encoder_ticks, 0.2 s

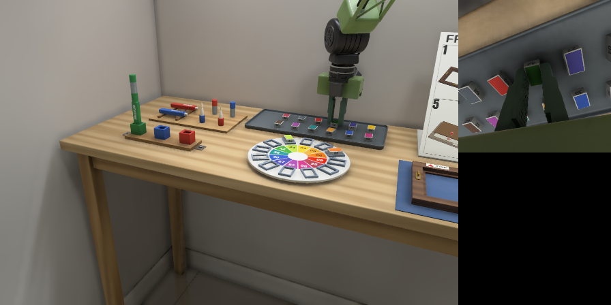R joints 4 56 79 0 45 39, 1015 -63 8, 0 0 -100, -69 -73 0, 18. Torso joints 621. Base. Camera 136 429 361, 89 -19 -41, -21 -98 0
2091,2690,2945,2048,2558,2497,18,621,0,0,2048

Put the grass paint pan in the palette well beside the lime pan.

2091,2686,2946,2048,2561,2475,12,621,0,0,2048
